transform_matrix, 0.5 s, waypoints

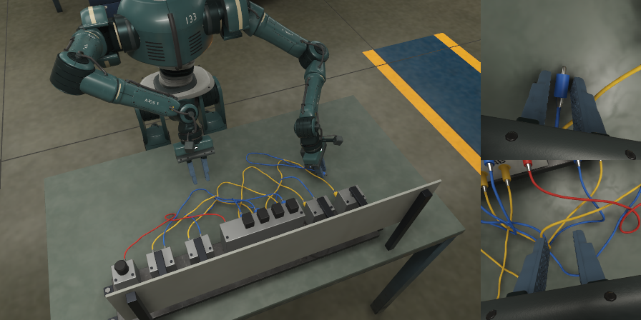R 490 -40 145, 51 0 -86, 0 -100 0, 28. L 512 381 18, 25 30 -92, 75 -66 -1, 23. Base. Camera 1151 -148 1056, -59 21 -78, 34 94 0
right matrix: 0.863 -0.001 0.505 0.490 0.001 -1.000 -0.004 -0.040 0.505 0.004 -0.863 0.145; gripper: 0.028
left matrix: 0.608 0.753 0.250 0.512 0.690 -0.657 0.303 0.381 0.393 -0.011 -0.920 0.018; gripper: 0.023
base: 0.000 0.000 0.000

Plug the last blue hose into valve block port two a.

left matrix: 0.568 0.793 0.219 0.510 0.733 -0.608 0.304 0.375 0.374 -0.012 -0.927 0.018; gripper: 0.002
